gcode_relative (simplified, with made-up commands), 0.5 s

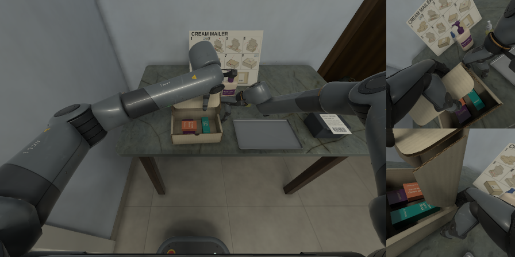R 663 -117 791, -17 31 -94, 79 61 6, 55, tips 17 11 123, 27 82 125, 6 82 125, -16 83 121. L 616 -45 919, -17 0 -99, -99 0 17, 66, tips 17 -5 123, 27 -88 124, 6 -87 124, -16 -86 121. Base. Head 0 50. Camera 127 0 1331, 64 0 -77, 0 -100 0

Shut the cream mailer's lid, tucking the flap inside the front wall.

T1 G91 G1 X0.0 Y0.1 Z0.5 A0.0 B0.0 C0.0 S54.5
T1 M100 (index) -0.2 1.2 0.0
T2 G91 G1 X-15.3 Y-1.2 Z-33.9 A0.0 B-4.4 C0.0 S70.0
T2 M100 (thumb) 0.8 -9.7 1.4
T2 M100 (index) -1.0 7.6 1.6
T2 M100 (middle) 0.0 0.5 -0.1
